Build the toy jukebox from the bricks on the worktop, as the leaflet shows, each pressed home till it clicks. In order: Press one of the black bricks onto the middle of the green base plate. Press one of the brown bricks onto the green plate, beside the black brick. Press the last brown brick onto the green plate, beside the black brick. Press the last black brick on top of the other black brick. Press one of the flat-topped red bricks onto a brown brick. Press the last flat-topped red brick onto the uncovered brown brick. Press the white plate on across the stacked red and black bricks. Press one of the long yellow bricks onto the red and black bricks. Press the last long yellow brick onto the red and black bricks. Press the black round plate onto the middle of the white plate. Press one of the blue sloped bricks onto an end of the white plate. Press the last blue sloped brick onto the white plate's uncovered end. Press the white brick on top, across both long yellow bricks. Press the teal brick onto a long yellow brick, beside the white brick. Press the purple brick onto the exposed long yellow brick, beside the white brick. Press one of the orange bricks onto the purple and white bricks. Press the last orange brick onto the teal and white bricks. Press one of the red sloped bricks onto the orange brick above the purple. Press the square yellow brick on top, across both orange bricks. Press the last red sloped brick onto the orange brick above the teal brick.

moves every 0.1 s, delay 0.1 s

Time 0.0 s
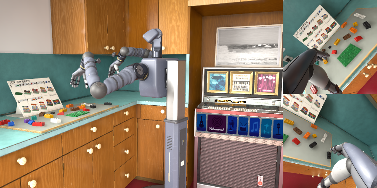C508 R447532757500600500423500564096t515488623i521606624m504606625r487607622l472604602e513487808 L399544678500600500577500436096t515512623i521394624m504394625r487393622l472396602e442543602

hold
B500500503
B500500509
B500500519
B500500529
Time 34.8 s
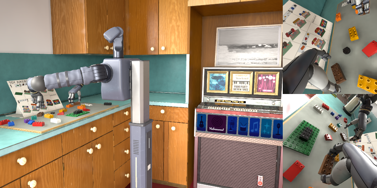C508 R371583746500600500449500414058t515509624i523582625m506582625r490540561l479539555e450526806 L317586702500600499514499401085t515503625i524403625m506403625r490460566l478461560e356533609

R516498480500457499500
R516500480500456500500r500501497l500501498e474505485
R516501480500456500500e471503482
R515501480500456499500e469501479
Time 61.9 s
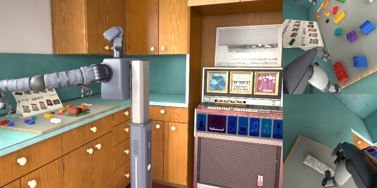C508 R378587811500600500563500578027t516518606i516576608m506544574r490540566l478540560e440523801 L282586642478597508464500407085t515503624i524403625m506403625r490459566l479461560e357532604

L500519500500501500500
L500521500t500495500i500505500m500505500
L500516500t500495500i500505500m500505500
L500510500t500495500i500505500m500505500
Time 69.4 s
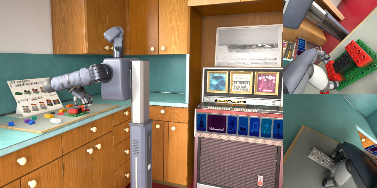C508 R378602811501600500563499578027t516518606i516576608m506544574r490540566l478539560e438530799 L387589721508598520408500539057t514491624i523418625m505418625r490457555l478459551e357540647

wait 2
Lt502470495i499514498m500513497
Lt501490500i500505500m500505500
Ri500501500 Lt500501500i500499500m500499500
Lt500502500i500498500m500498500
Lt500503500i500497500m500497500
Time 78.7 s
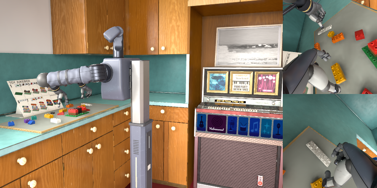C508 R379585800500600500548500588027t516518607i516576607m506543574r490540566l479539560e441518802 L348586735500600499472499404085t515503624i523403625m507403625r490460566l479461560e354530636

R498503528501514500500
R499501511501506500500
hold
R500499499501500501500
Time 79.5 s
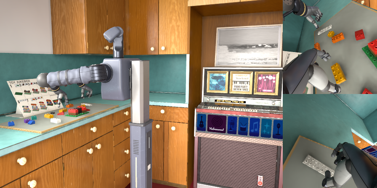C508 R378587811500600500564500577027t516518607i516576607m506543574r490540566l479539560e439520801 L348586735500600499472499404085t515503624i523403625m507403625r490460566l479461560e354531635

R500534499
R500527500
R500518500
R500511500
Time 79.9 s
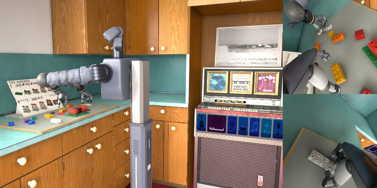C508 R378600811500600500563500577027t516518607i516576607m506543574r490540566l479539560e437527799 L348586735500600499472499404085t515503624i523403625m507403625r490460566l479461560e354531635

hold
hold
hold
Rt501505499i500496500
Ri500495500
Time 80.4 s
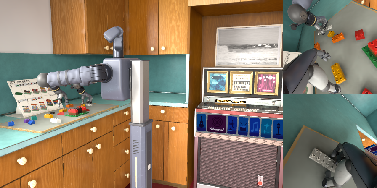C508 R378602811500600500563500577027t516518607i516576607m506543574r490540566l479539560e437528799 L348586735500600499472500404085t515503624i523403625m507403625r490460566l479461560e354531635

Rt501505500
Ri500495500
Ri500495500
Rt500501500i501495500
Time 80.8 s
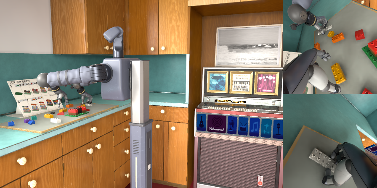C508 R378602811500600500563500577018t517523607i517570607m506543574r490540566l479539560e437528799 L348586735500600499472499404085t515503624i523403625m507403625r490460566l479461560e354531635

Rt500503500i500495501
Rt500499500i500499500
Rt500504498i500496498m500500499r500500499l500500499
R500501499t501508497i502492496m500500497r500500497l500500497
Rt501512496i502490495l501500497
Rm500500497r500500497
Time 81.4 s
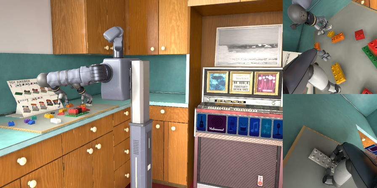C508 R378602811500600500563500577016t517524606i517567608m506544573r490540565l479539559e437528799 L348586735500600499472500404085t515503624i523403625m507403625r490460566l479461560e354531635

Rt501512496i502487495m500500497r500500497l501501497
Rm500500497
Rm500500497r500500497
Ri502487494m500500497r500500497l500500498
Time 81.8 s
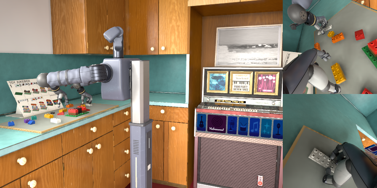C508 R378601810500600500563500577015t517525607i518567608m506544569r490540561l479540555e437528799 L348586735500600499472500404085t515503624i523403625m507403625r490460566l479461560e354531635

hold
Rm500500497r500501497l500500498
hold
L500500498
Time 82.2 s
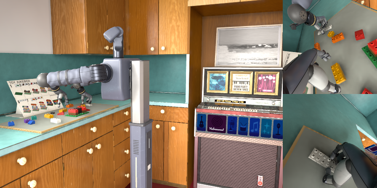C508 R378601810500600500563500577015t517525607i518567608m506544565r491540558l479540553e437528799 L348586735500600499472500404085t515503624i523403625m507403625r490460566l479461560e354531635

R501498500m500501498r499501499l500501499 L497497488
R501495500 L494495475
R500490500e500492500 L492492459e499495459
R500486499r500502499l500501499 L490491446e502494449
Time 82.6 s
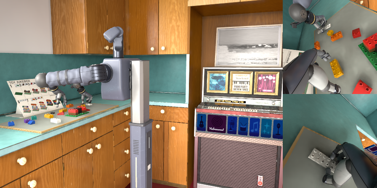C508 R378600811500600500563500577016t518525607i518567608m506545563r490541557l479541552e437528799 L346585727500600499472499404085t515503624i523403625m507403625r490460566l479461560e353530630

R500477499 L488489440e505492447
R500471497500499500500 L488490440
R501473486500493500500 L489491442
R503481472500485499500 L490493444
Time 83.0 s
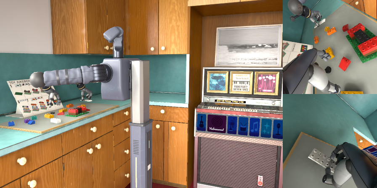C508 R378590809499600500562500578016t518525607i518566608m506545563r490543556l478542551e438523800 L341581702499600500472500404085t515503624i523403625m507403625r490460566l479461560e356528608

R504487454500476499500 L491495453
R504491440500468500500e502490501 L493496466
R505494434500465500500e497489498 L496498482
R505496434499465500500e491492494 L499500495
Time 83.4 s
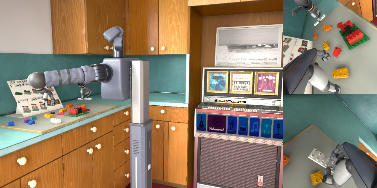C508 R379585788500600501527499596016t518525607i518566608m506545563r490543556l478542551e441518801 L338578684500600500472500404085t515503624i523403625m507403625r490460566l479461560e362527592

R505498434499465499500e487494491
R505498434499465499500 Le499497501
R505497433500465500500
R505496433499465500500
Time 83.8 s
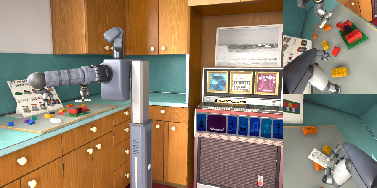C508 R382583760500600501475499597016t518525607i518566608m506545563r490543556l478542551e435515798 L338578684500600499472500404085t515503624i523403625m507403625r490460566l479461560e362527591

R506499433499465499500
R505498434499465500500
R505499434500465500500e473497473
R505501436500466500500e474497471
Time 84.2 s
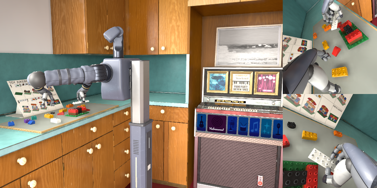C508 R384583731500600501430500571016t518525607i518566608m506545563r490543556l478542551e425514789 L338579684500600499472499404085t515503624i523403625m507403625r490460566l479461560e362526591

R504504448499472500500e481500477
R503507463499480500500e487504484
R501505481499490500500e493503492
R500502495499497500500
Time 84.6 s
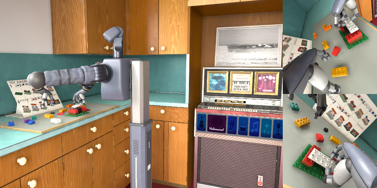C508 R386585710500600501408500540016t518525607i518566608m506545563r490543556l478542551e415514778 L338578684500600500472500404085t515503624i523403625m507403625r490460566l479461560e362526591

hold
hold
hold
hold
R500505500497499500500
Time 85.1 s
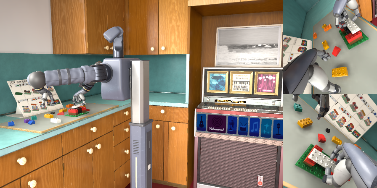C508 R386585710500600500408500540016t518525607i518566608m506545563r490543556l478542551e415514778 L338579684500600499472499404085t515503624i523403625m507403625r490460566l479461560e362526591

R500509500495499499500
R501509501496499499500
R501507501
R500505500
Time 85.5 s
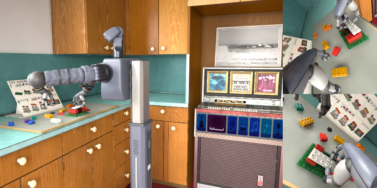C508 R386588710501600495408503538016t518525607i518566608m506545563r490543556l478542551e417517780 L338579684500600499472499404085t515503624i523403625m507403625r490460566l479461560e362526591

R499504499
hold
hold
hold
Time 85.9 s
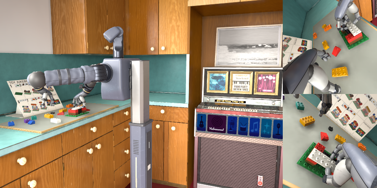C508 R386589710501600495408503538016t518525607i518566608m506545563r490543556l478542551e417518780 L338579684500600499472500404085t515503624i523403625m507403625r490460566l479461560e362526591

R501502500500501500500
R501504500
R501506500
R501507500
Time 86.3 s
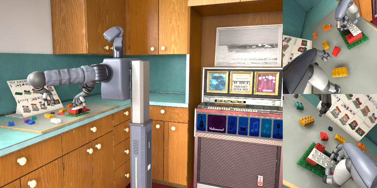C508 R386589710500600495408502539016t518525607i518567608m506545563r490543556l478542551e416519780 L338579684500600499472500404085t515503624i523403625m507403625r490460566l479461560e362526591

R501506500
R501504500
R501503500
hold
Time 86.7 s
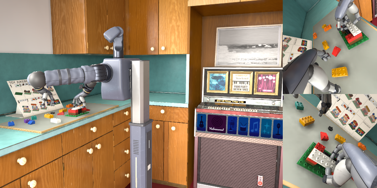C508 R386590710500600495408502539016t518525607i518567607m506545563r490543556l478542551e416519780 L338579684500600499472499404085t515503624i523403625m507403625r490460566l479461560e362526591

hold
R501502500t500506498i501493498
R501501500t500500499i500499500
R501500500t500498500i500501500
R501499500t500497500i500503500
R500493500t499495500i499504500
R498487500t499494500i499507500m500499503r500499502l500499501e501489501
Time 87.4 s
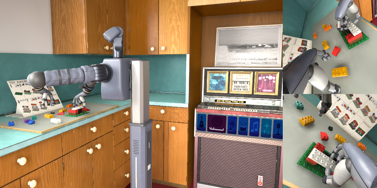C508 R386589710501600495408503539018t518523607i518568608m506545563r490543556l478542551e416519780 L338579684500600499472500404085t515503624i523403625m507403625r490460566l479461560e362526591

R487491504503500501500t499496500m500499506r500497503l501498505e498489496
R476499507505500501500r500498506l500499504e497494496
R481506505m500500506r500499504l501498504e497499496
R493510502m500500506l500499504e498504497
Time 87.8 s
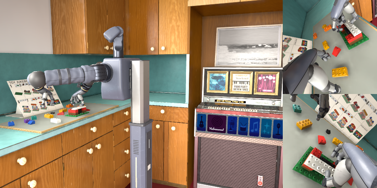C508 R381586711500600499408500539026t516518607i517575608m506544568r490540559l478540554e416515779 L338578684500600500472500404085t515503624i523403625m507403625r490460566l479461560e362526591

R499512501r500500502l501499504e499508499
R501519501t501500500r500500502l500501503e498514497
R500522501r500500502l500500502e497515498
R499525502r500500502l500500501e497514496
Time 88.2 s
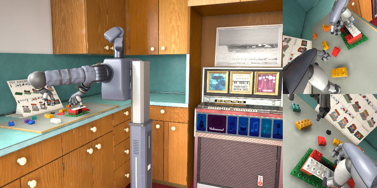C508 R379588711500600499408500539024t516520605i517575608m506543574r490541563l479539559e416517779 L339578684500600500472499404085t515503624i523403625m507403625r490460566l479461560e362526591

R497525503r500500502
R497522504t502495503r500500502
R496510504t503493504
R496499504t503492504
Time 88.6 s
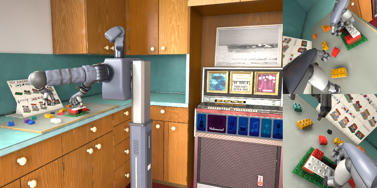C508 R380589711500600498408501538022t515523604i517575608m506543574r490540565l478539560e416517779 L339578684499600500472499404085t515503624i523403625m507403625r490460566l479461560e362526591

R497497502502501501500
hold
hold
hold
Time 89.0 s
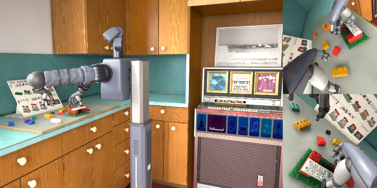C508 R378588712500600499408501539029t517515607i517575608m506543574r490540566l478539560e416516779 L338579684500600499472499404085t515503624i523403625m507403625r490460566l479461560e362526591

Rt500501500
Rt499502500
R500501501t499503499
hold
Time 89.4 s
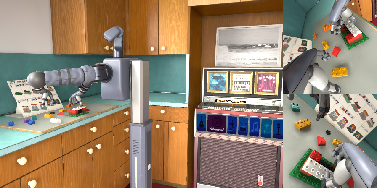C508 R379588712500600500408500539028t517516608i517575608m506543574r490540566l478539560e416516779 L338579684500600499472500404085t515503624i523403625m507403625r490460566l479461560e362526591

Rt499503499
Rt499502499
hold
hold
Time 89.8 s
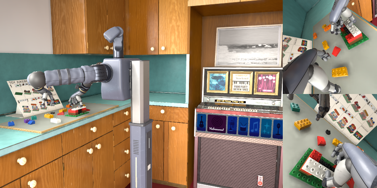C508 R379588712500600500408500539026t516518607i517575608m506543574r490540566l478539560e416517779 L338579684500600499472499404085t515503624i523403625m507403625r490460566l479461560e362526591

R500495500t500499500i500501500 L503502512
R501489502 L506503526
R504487514e510488511 L509505543
R508488529e522486525 L510506555
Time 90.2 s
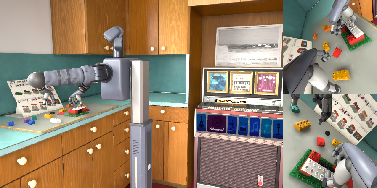C508 R379586712500600500408500539026t516518606i517576608m506543574r490540566l478539560e416515779 L339579689500600499472500404085t515503624i523403625m507403625r490460566l479461560e360527595

R512489547e538488538 L512507560
R516490559e554490548 L513508560
R518491564e564492547 L513508559
R518493561e568496541 L512508557
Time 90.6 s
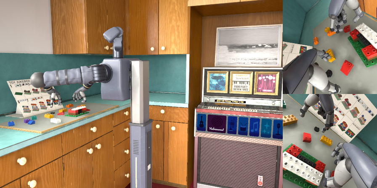C508 R383581730500600500408500539027t516518606i517576608m506543574r490540566l478539560e432510795 L343583713501600499472499404085t515503624i523403625m507403625r490460566l479461560e354529615

R515495550e559499529 L510508546
R510498536e543501517 L507508532
R504499518 L503504516
hold
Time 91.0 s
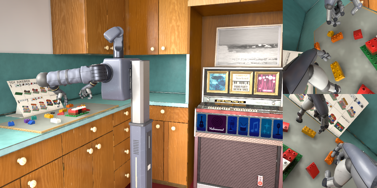C508 R390579753500600500408500539027t516518606i517576608m506543574r490540566l478539560e456509808 L348586734500600499472499404085t515503624i523403625m507403625r490460566l479461560e354530634

L499500499
hold
hold
hold
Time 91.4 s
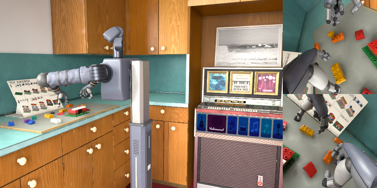C508 R390579753500600500408500539027t516518606i517576608m506543574r490541566l478539560e458509808 L348586735500600499472499404085t515503624i523403625m507403625r490460566l479461560e354530636

R501500501
R501499500 L500500500
hold
hold
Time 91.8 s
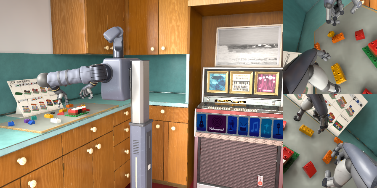C508 R390579754500600500408500539027t516518606i517576608m506543574r490540566l478539560e458509809 L348586735500600499472499404085t515503624i523403625m507403625r490460566l479461560e354531636

hold
L500510500t500494500i500505500m500506500
L500519499
L500521499i500505500m500506500
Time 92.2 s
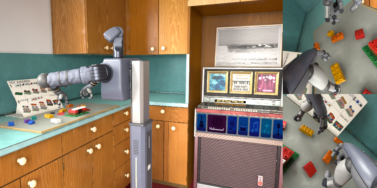C508 R390579754500600500408500539027t516518606i517576608m506543574r490540566l478539560e458509809 L348589735500600499472499404079t515500624i523406625m507406625r490460566l479461560e354531636

L500516500t500495500i500505500m500505500
L501510500t500495500i500505500m500505500
L501505500t500495500i501505500m500505500
L500502500t500495500i501505500m500505500
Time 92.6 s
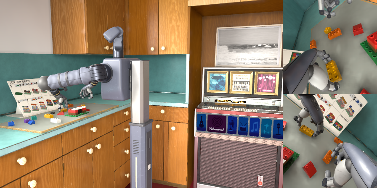C508 R390579754500600500408500539027t516518606i517576608m506543574r490540566l478539560e458509809 L348595735500600499472499404067t515494624i523412625m507413625r490460566l479461560e355535636

Lt500495500i500505500m500505500
Lt500495500i500505500m500505500
L500499500t500499500i500501500m499500500
L500494500t500490500i500504500m500504500r500500499l500500499
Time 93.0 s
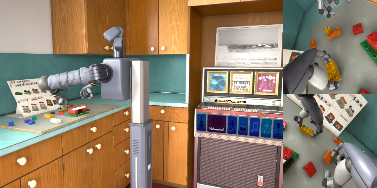C508 R390579754500600500408500539027t516518606i517576608m506543574r490541566l478539560e458509809 L348596735500600499472500404061t515492624i524416625m507416625r490460566l479461560e355536636

R500500500 L500488500t501480499i499508500m500508499r500500497l500500497
L500480500t502473497i499512499m500512498e498487498
L502476499r500500497e497483498
L511476495500501500500t501475496i499514499m499514497r500500497l501499497
